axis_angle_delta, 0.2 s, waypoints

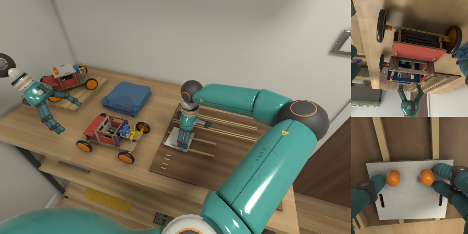R 507 -248 37, 0 0 -100, -93 36 0, 57, tips 0 -37 145, 12 37 147, -12 37 147. L 516 192 139, -4 -57 -82, 100 -7 0, 120, tips 0 69 145, 12 -68 146, -12 -68 146. Base. Camera 40 -194 621, 71 -1 -71, 2 -100 3

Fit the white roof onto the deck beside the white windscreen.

right position: 0.0 0.0 -0.1; rotation: -0.41 -0.81 -0.41 0.1; gripper: 4.8; thumb: 0.0 0.4 0.0; index: 0.0 -0.5 0.0; middle: 0.0 -0.5 0.0
left position: 0.0 0.0 0.0; gripper: 11.9; thumb: 0.0 0.0 0.0; index: 0.0 0.0 0.0; middle: 0.0 0.0 0.0
base: 0.0 0.0 0.0
